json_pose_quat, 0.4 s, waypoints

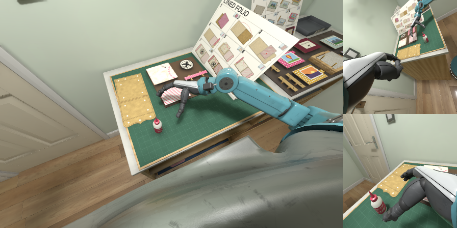R 403 -135 111, -18 75 -64, 98 22 -2, 96, tips 15 -16 121, 21 110 122, 4 110 123. L 380 340 295, 0 0 -100, -58 82 0, 0, tips 32 -78 94, 29 -110 121, 5 -40 64. Base. Camera 135 -28 531, 46 -21 -86, -41 -91 0
{"right": {"position": [0.403, -0.135, 0.111], "rotation": [0.337, -0.567, -0.705, -0.260], "gripper": 0.096, "thumb": [0.015, -0.016, 0.121], "index": [0.021, 0.110, 0.122], "middle": [0.004, 0.110, 0.123]}, "left": {"position": [0.380, 0.340, 0.295], "rotation": [0.001, 0.302, -0.953, 0.002], "gripper": 0.000, "thumb": [0.032, -0.078, 0.094], "index": [0.029, -0.110, 0.121], "middle": [0.005, -0.040, 0.064]}, "base": [0.000, 0.000, 0.000]}

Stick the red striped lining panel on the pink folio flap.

{"right": {"position": [0.462, -0.178, 0.090], "rotation": [0.147, -0.658, -0.727, -0.132], "thumb": [0.015, -0.017, 0.121], "index": [0.021, 0.109, 0.122], "middle": [0.004, 0.110, 0.124]}}
